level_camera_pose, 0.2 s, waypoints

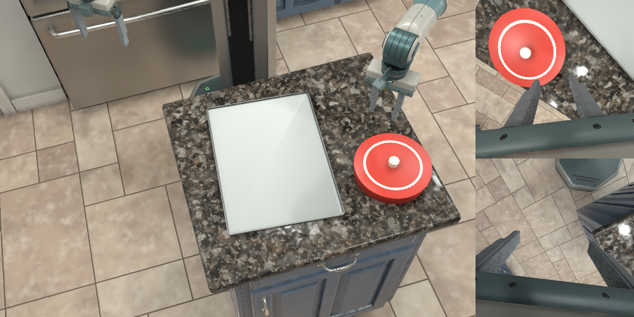R -478 1246 1242, 0 100 0, 94 0 -33, 128. L 333 1288 958, 0 100 -1, -88 0 48, 54. Base. Camera 1481, -5 84 53, 100 6 0
R380811561500600500594500467128 L583822489500600499412500548054 B500500500

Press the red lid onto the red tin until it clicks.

R380812560500600500594500467128 L582820491500600500412500548054
